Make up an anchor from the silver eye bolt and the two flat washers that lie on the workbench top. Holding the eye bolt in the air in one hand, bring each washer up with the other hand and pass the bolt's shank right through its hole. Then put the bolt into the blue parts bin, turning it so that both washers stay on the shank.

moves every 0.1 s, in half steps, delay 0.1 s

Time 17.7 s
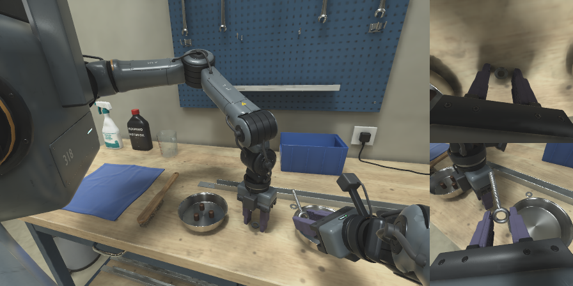C523 R549589338472551581592490538031e517519230 L526615360500600500579500439040e490508413

hold
hold
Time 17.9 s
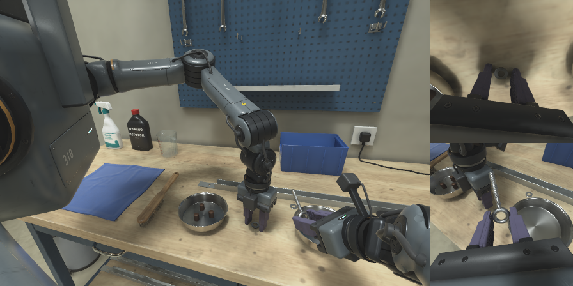C523 R549589338472551581592490538031e517519230 L526615360500600500579500439028e490508412

hold
hold
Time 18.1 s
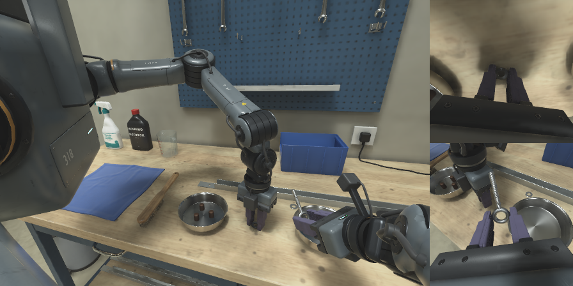C523 R549589338472551581592490538031e517519230 L527615360500600500579500439023e490508412

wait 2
L498484501
L500462500
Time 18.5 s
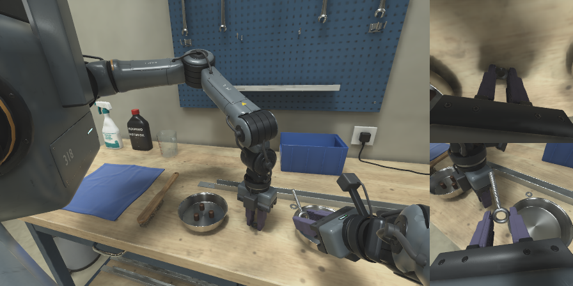C523 R549589338472551581592490538031e517519230 L527615360500600500579500439023e490508413

L504438499496500499500
L508422497492500496500
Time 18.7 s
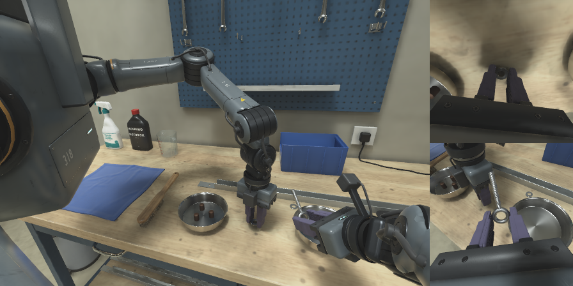C523 R549589338472551581592490538031e517519230 L526611360500600500579500439023e489506413

L513414495486502490500
R500500500 L518414491478504485500e471456557
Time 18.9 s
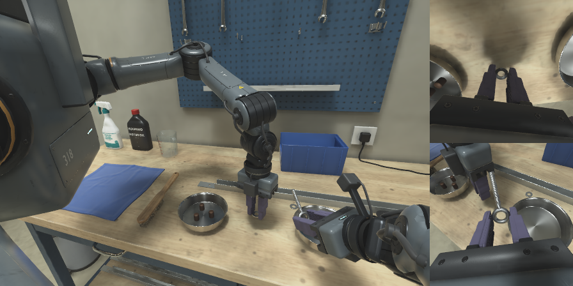C523 R549589338472551581592490538031e517519230 L527602360502600497579497439022e488501417

L523416488475504483500
L526420484472504482500
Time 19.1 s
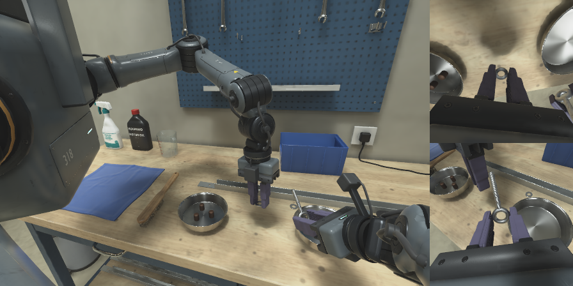C523 R549589338472551581592490538031e517518230 L529592359508599489578487439022e484496423

L532430476472504482500
L536438470472502482500
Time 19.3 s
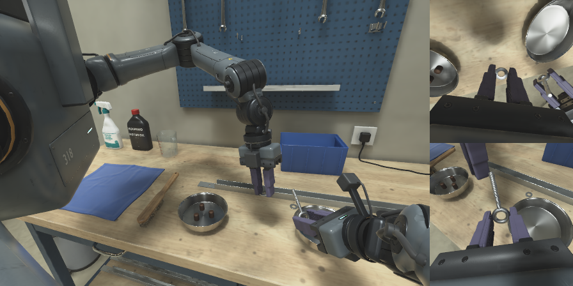C523 R549589338472551581592490538031e517518230 L532583357514597479576476439022e481494429

L540452462474502482500
L540466463479502484500
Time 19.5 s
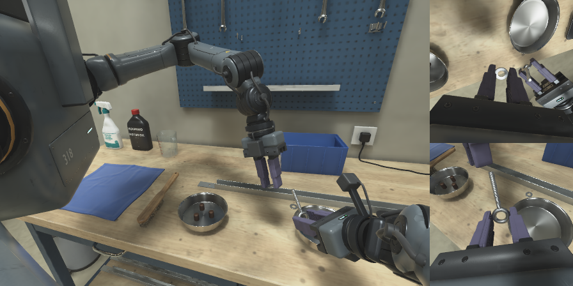C523 R549589338472551581592490538031e517518230 L536576354520593469573464442022e479494433

L532480470483502489500
L520488478489502493500
